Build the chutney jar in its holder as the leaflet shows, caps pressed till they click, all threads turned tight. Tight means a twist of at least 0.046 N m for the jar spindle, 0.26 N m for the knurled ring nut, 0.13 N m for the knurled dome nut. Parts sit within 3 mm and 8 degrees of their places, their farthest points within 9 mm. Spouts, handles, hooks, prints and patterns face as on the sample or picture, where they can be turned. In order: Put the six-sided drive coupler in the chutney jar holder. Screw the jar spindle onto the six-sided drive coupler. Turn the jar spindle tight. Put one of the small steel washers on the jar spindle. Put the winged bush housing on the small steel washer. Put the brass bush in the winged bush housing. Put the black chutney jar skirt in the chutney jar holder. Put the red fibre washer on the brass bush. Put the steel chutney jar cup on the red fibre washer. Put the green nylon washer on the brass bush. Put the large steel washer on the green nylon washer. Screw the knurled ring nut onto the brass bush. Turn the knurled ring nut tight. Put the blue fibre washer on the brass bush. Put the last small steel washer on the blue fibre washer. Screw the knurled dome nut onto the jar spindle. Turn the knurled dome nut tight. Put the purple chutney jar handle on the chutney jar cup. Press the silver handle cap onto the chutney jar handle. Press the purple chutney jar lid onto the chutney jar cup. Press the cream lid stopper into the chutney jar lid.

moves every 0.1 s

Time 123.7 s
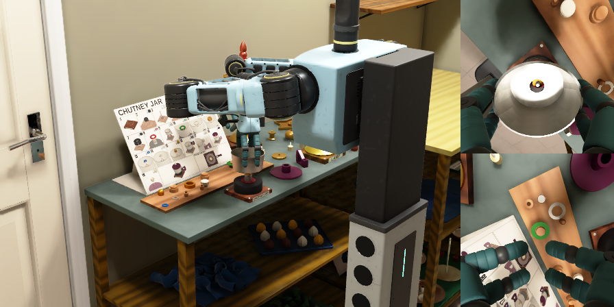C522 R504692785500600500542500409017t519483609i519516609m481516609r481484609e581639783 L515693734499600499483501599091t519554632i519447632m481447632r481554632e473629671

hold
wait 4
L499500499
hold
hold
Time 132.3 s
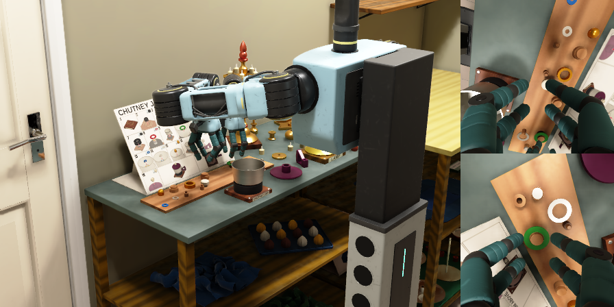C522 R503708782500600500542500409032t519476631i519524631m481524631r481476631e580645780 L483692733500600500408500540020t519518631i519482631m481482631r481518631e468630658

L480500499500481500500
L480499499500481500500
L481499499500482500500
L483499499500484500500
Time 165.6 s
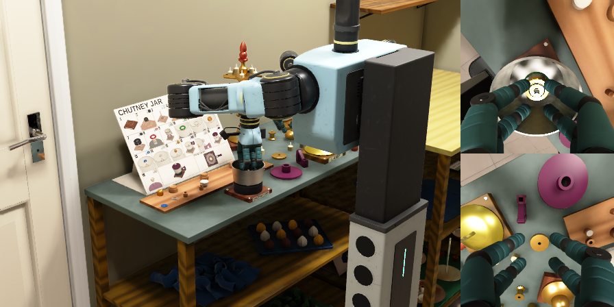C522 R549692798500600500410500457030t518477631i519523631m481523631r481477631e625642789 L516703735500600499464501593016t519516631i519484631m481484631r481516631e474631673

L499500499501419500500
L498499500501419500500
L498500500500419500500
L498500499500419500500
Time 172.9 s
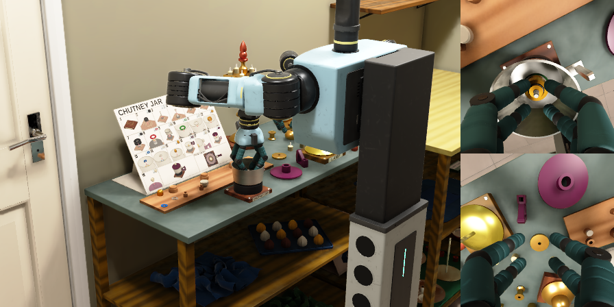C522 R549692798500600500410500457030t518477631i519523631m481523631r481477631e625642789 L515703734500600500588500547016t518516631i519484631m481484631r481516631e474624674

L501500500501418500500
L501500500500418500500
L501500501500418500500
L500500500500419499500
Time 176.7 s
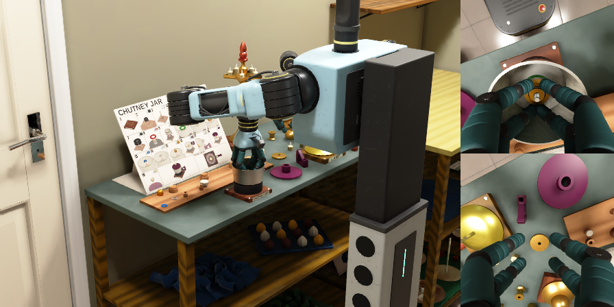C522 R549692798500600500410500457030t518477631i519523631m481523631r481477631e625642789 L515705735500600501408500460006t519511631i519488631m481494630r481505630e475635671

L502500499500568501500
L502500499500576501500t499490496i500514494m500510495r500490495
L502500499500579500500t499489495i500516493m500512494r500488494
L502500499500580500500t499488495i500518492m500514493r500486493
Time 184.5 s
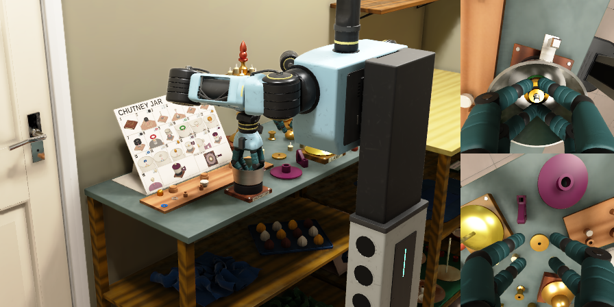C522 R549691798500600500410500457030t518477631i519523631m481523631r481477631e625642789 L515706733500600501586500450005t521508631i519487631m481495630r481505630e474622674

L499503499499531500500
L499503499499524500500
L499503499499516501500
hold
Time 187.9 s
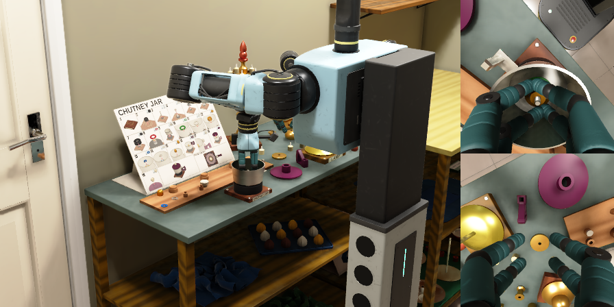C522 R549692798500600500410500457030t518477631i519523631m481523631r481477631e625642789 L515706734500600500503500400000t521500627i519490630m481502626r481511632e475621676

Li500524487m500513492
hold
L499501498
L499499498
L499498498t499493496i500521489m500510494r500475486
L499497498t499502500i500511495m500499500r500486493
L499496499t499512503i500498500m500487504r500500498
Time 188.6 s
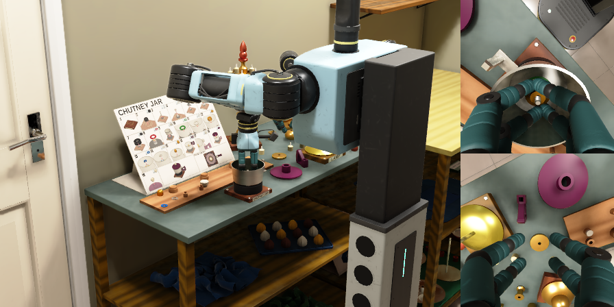C522 R549692798500600500410500457030t518477631i519523631m481523631r481477631e625642789 L514706734500600500503500400000t521502628i519491630m481500627r481510632e475621676

L499494499t499515503i500493501m500483505r500506499
L499493499500496500500r500506500
L500493498501490500500t498506501
L500495498501476500500
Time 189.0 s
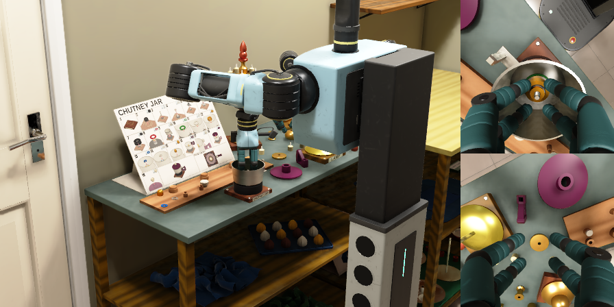C522 R549692798500600500410500457030t518477631i519523631m481523631r481477631e625642789 L514704734500600500509500400015t519516631i519484631m481485631r481515631e475620675

L501497498500459500500
L501498498500444500500e500500500
L501499497500435500500
L501500497500432500500
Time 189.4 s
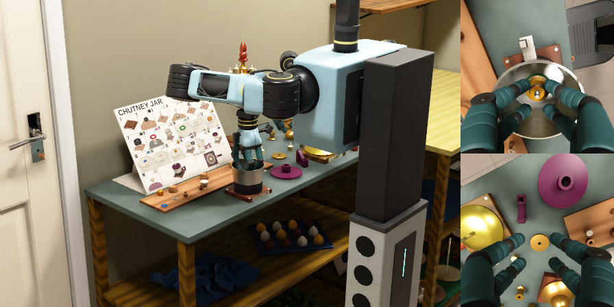C522 R549692798500600500410500457030t518477631i519523631m481523631r481477631e625642789 L514703734500600500562500422016t518516631i519484631m481485631r481516631e474620675

L502500497500430500500
L502500498500430500500
L502500498501430500500
L501500499501436500500
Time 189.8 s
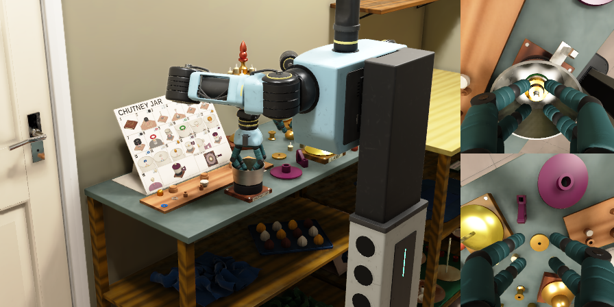C522 R549692798500600500410500457030t518477631i519523631m481523631r481477631e625642789 L515703733500600500599500487016t518516631i519484631m481485631r481516631e474621674

L501500499501447500500e500500500
L501500499500463500500
hold
L501499499500491500500
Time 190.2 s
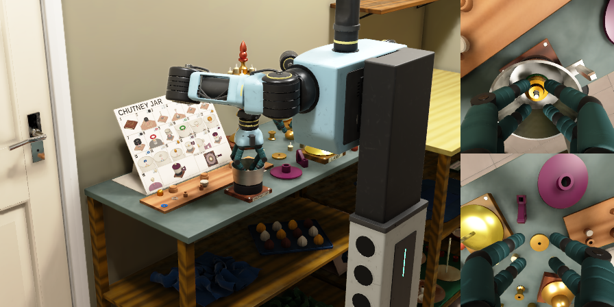C522 R549692798500600500410500457030t518477631i519523631m481523631r481477631e625642789 L515703734500600500596500527016t518516631i519484631m481485631r481516631e474621675

L500499499
hold
hold
L499502498
L499504498
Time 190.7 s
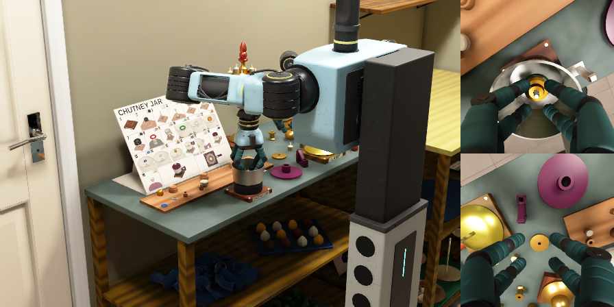C522 R549692798500600500410500457030t518477631i519523631m481523631r481477631e625642789 L515703734500600500596500528016t518516631i519484631m481485631r481516631e474621675

L499506498
L499506498t500495500i500505500m500505500r500495500
L500505498
Lt500495500i500505500m500505500r500495500
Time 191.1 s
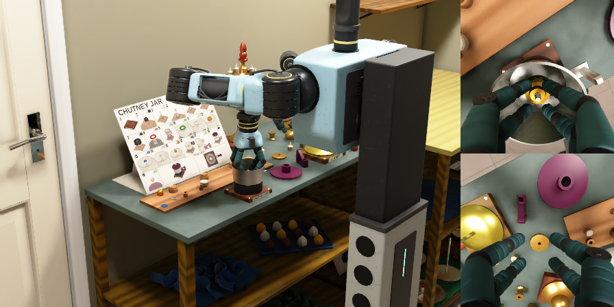C522 R549692798500600500410500457030t518477631i519523631m481523631r481477631e625642789 L515705733500600500596500528010t518513631i519487631m481487631r481513631e474622674

Lt500501500i500505500m500505500r500495500
Lt500501500i500506500m500505500r500495500
Li500501500m500505500r500495500
Lt500497499i500505498m500504498r500496498
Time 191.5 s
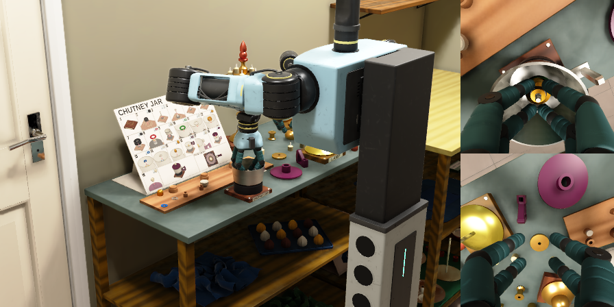C522 R549692798500600500410500457030t518477631i519523631m481523631r481477631e625642789 L515705733500600500596500528008t519513631i519489632m481493631r481508631e474622674

Lt500490496i500514493m500512493r500488493
Lt500484493i500523487m500520488r500480488
Lt500483492i500526485m500522487r500477486
L500501498500501500500
L500502499500505500500
L500504500500510500500
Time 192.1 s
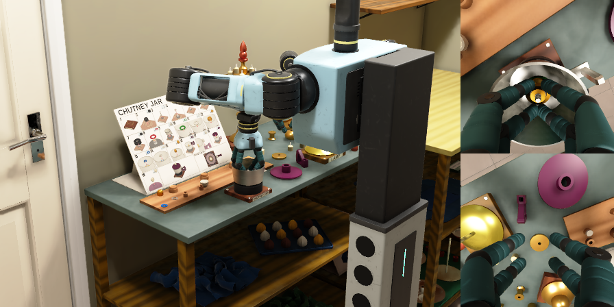C522 R549692798500600500410500457030t518477631i519523631m481523631r481477631e625642789 L515706733500600501596500527006t519512631i519489631m481495630r481506630e474622674

L500504500500518500500
L500504499500526500500
L500504499499531500500
L500504499499533500500
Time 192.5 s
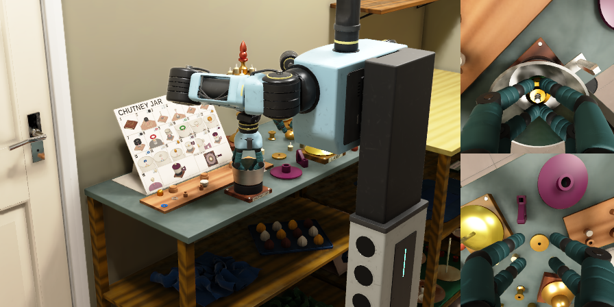C522 R549691798500600500410500457030t518477631i519523631m481523631r481477631e625642789 L515706733499600501600500505005t521509630i519488632m481498629r481508630e475622675

L499503499499534500500
L499503499500535499500
L499503500499535499500
L500502499499535500500
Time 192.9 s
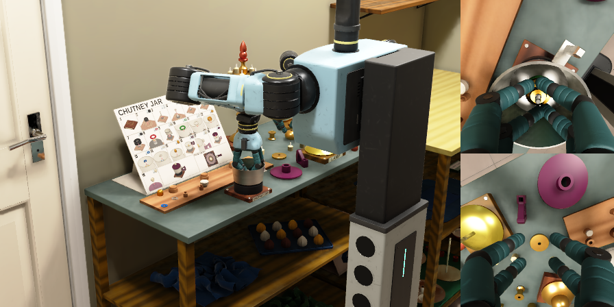C522 R549692798500600500410500457030t518477631i519523631m481523631r481477631e625642789 L514706734500600501595500469000t523505628i519489631m481503626r481511632e474622675

L500502499499535500500m500512492r500472484
L500501498499534500500
L500502498499529500500
R500499498 L499502497499523500500t497495497
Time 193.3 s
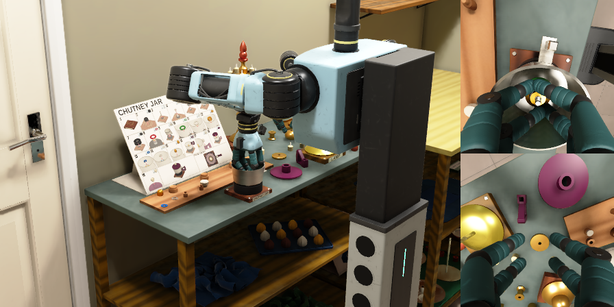C522 R549692799500600500410500457030t518477631i519523631m481523631r481477631e625642789 L515706734500600501579500438000t521501626i519491630m481504626r481512632e475621675

L499502497500515500500t498497498i500522488m500509494r500473485
Lt498499500i500518491m500505497r500477488
Lt498503502i500512495m500499500r500483492
Lt498505503i500507498m500495502r500488495
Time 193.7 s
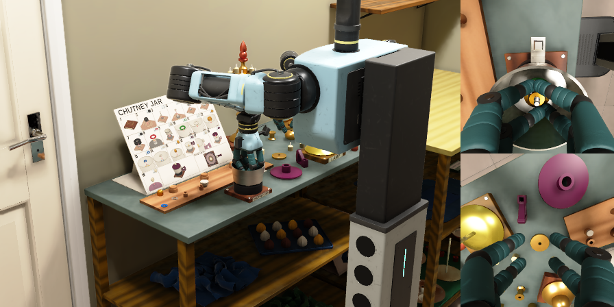C522 R549692799500600500410500457030t518477631i519523631m481523631r481477631e625642789 L515706734500600501570500429000t520502627i519491630m481503626r481513632e475621675

Lm500496502
Lt498504502i500509497m500499501r500486494
L498501498t498503502i500511496m500501501r500484494
L498499497t498502501i500512495m500502500r500483493
L498498497t499503502i500510496m500500501r500485494
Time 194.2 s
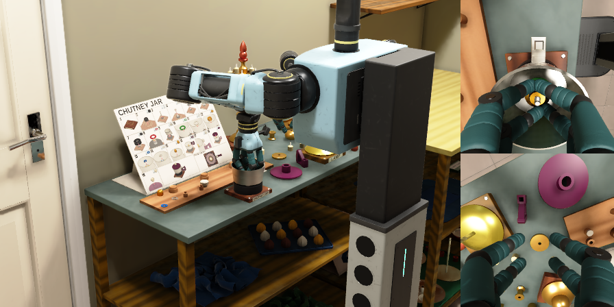C522 R549692799500600500410500457030t518477631i519523631m481523631r481477631e625642789 L515706734500600501570500429000t520503627i519492631m481501627r481512632e475621675

Lt499507502i500503498m500493502r500492496
Lt499511503i500495500m500486503r500501498
Lt499513503i500492500m500485503r500505499
Lt499512504m500487503
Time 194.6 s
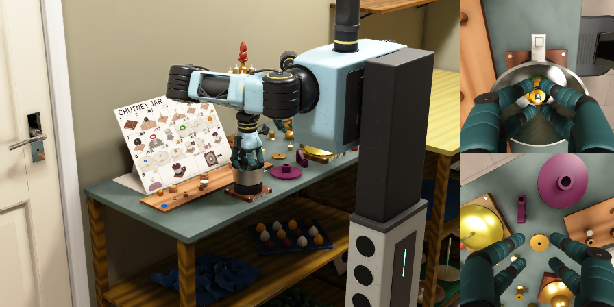C522 R549692798500600500410500457030t518477631i519523631m481523631r481477631e625642789 L514705734500600501570500429008t519511629i519487631m481489630r481513631e474621675

L500500499t499510503m500491502
L500500499t499507502m500495501
Lt499501500
L499498499t500498499m500496501
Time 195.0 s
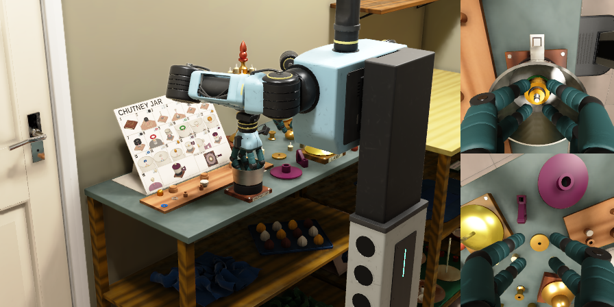C522 R549692798500600500410500457030t518477631i519523631m481523631r481477631e625642789 L514705734500600500570500428018t518518632i519484631m481486630r481515631e474621675

L499496499m500496501
L500494499500496500500m500496502r500502501
L500493499500489500500t500499500m500496501
L501495498500475500500
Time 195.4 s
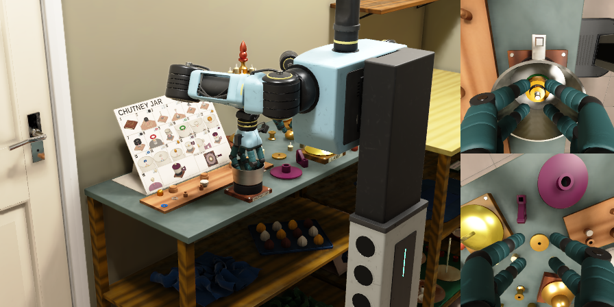C522 R549692798500600500410500457030t518477631i519523631m481523631r481477631e625642789 L514704734500600500574500433016t519516631i519484631m481482632r481517631e474620675

L501497498500458500500m500501499
L502499498500443500500r500499499
L502500498500434499500m500502499e500501500
L502500499500437499500m500502500r500499500
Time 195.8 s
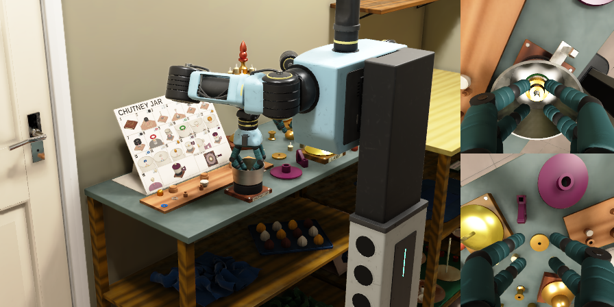C522 R549692798500600500410500457030t518477631i519523631m481523631r481477631e625642789 L515703734500600500599500486016t519516631i519484631m481483631r481516631e474621674

L501500499500447500500
L501500499500463500500
L501500499500479500500
hold
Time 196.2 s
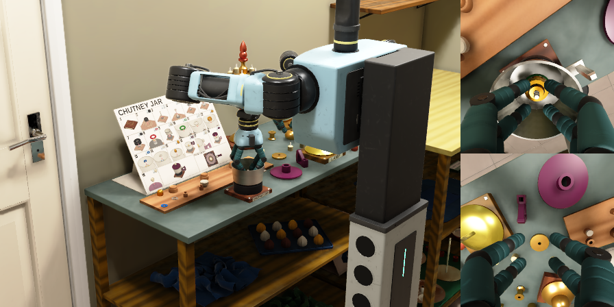C522 R549692798500600500410500457030t518477631i519523631m481523631r481477631e625642789 L515704734500600500596500527016t519516631i519484631m481484631r481516631e474621675

hold
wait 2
L499501498
L499503498
L499505498
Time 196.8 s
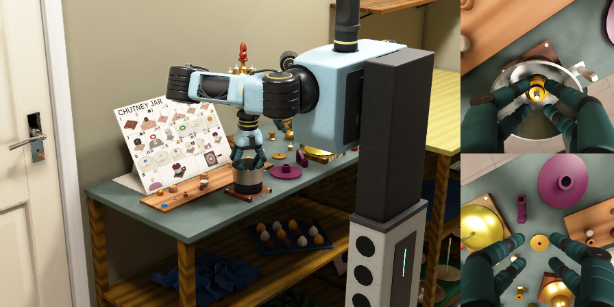C522 R549692798500600500410500457030t518477631i519523631m481523631r481477631e625642789 L515704734500600500596500528016t519516631i519484631m481484631r481516631e474621675

L499506498t500495500i500504500m500505500r500494500
hold
Lt500495500m500505500r500494500
L500501498i500504500m500505500r500494500
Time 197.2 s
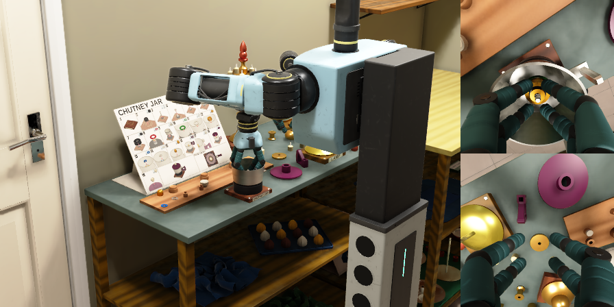C522 R549692798500600500410500457030t518477631i519523631m481523631r481477631e625642789 L515705734500600500596500528009t519512631i519487631m481488631r481511631e474622675

Lt500501500i500504501m500505500r500494500
Lt500501500i500504501m500505500r500495500
Lt500497499i500503499m500504498r500496498
Lt500490496i500512494m500513494r500487493
Lt500484493i500521488m500521488r500478487
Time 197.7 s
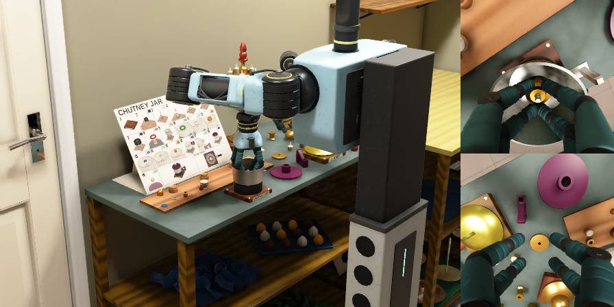C522 R549692798500600500410500457030t518477631i519523631m481523631r481477631e625642789 L515705734500600500596500528007t519511631i519489631m481494631r481506631e474622675

Lt500482491i500525486m500522486r500475485
L500500498500501500500m500522486
L500502499500505500500
L501503499500510500500
L501504499500518500500r500476485
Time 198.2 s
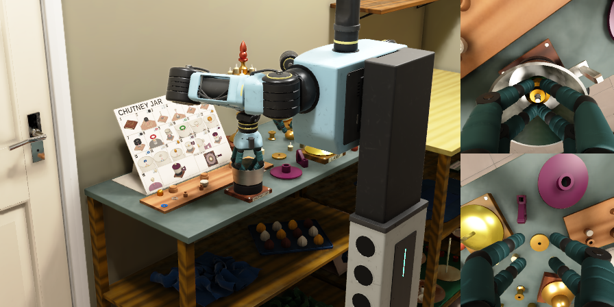C522 R549692798500600500410500457030t518477631i519523631m481523631r481477631e625642789 L515706734500600500597500524006t520510630i519489631m481495630r481506631e474622675

L500504499500525500500
L499504499500531500500
L499503499499533500500
L499503500499534500500
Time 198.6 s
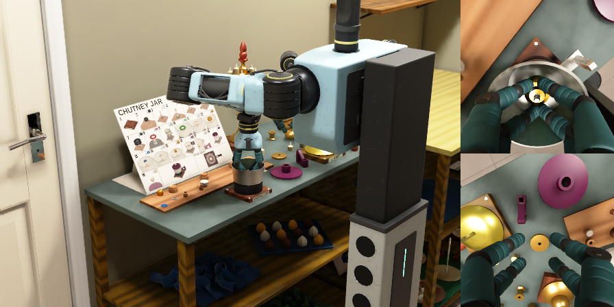C522 R549692798500600500410500457030t518477631i519523631m481523631r481477631e625642789 L515706733500600501600500495003t522507629i519488631m481498629r481507631e474622675

L499502500499535500500
L499502500499535500500
L499502500499535500500m500515490
L499501499499535500500t495491495m500513491r500472483
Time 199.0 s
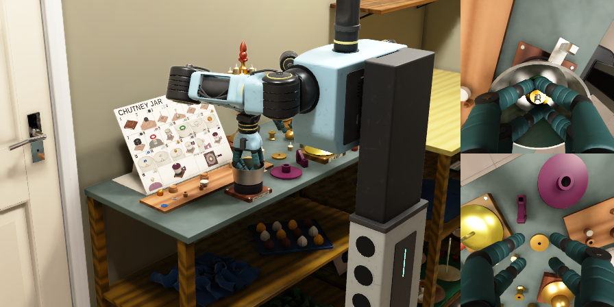C522 R549692798500600500410500457030t518477631i519523631m481523631r481477631e625642789 L514706734500600501592501460000t523502627i519489630m481503626r481511633e475621675

L499501499499534500500
L500501498499529500500
L499501498500523500500
L499501498500515500500t498497499i500520490m500509495r500473485
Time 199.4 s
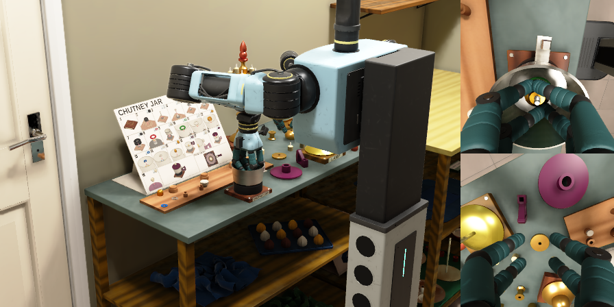C522 R549692798500600500410500457030t518477631i519523631m481523631r481477631e625642789 L515706734500600500574500433000t519500626i519490630m481503626r481511633e475621675

L499502498t499496498i500521489m500510494r500472485
Lt499495498i500522488r500471484
Lt499504505i500498501m500493506r500493499
hold
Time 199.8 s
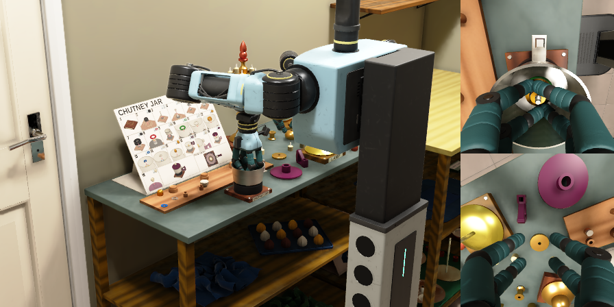C522 R549692798500600500410500457030t518477631i519523631m481523631r481477631e625642789 L514706734500600500569500428000t519500627i519490631m481502627r481511633e475621675

Lt499505504i500500501m500493504r500494498
L499502498t499500500i500514495m500504498r500482492
L499501499t500494497i500524489m500514493r500473486
L499499499t500496497i500521490m500511494r500476487
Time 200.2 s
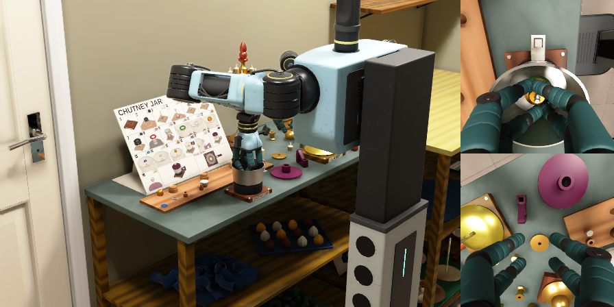C522 R549692798500600500410500457030t518477631i519523631m481523631r481477631e625642789 L514706734500600500569500428000t519500628i519489631m481500628r481510633e475621675

Lt500504500i500510495m500500499r500488493
Lt500513502i500499499m500488502r500501497
Lt500515503i500494500m500484503r500506498
L500499498i500493500
